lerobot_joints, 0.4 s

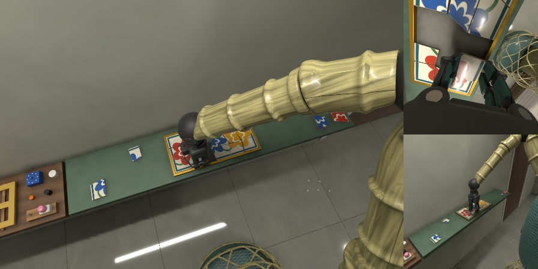R joints 147 11 33 120 141 44 -33, 596 -28 46, -1 0 -100, -100 5 1, 50. Torso joints 505. Base. Camera 320 42 856, 39 -13 -91, -39 -92 -4
{"j1.pos": 146.9, "j2.pos": 11.0, "j3.pos": 33.3, "j4.pos": 119.5, "j5.pos": 141.3, "j6.pos": 43.6, "j7.pos": -32.6, "grip.pos": 44, "t1.pos": 505.0, "forward.pos": 0.0, "left.pos": 0.0, "turn_left.pos": 0.0}

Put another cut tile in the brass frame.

{"j1.pos": 146.5, "j2.pos": 10.7, "j3.pos": 33.1, "j4.pos": 119.6, "j5.pos": 141.0, "j6.pos": 43.0, "j7.pos": -32.4, "grip.pos": 40, "t1.pos": 505.0, "forward.pos": 0.0, "left.pos": 0.1, "turn_left.pos": 0.0}
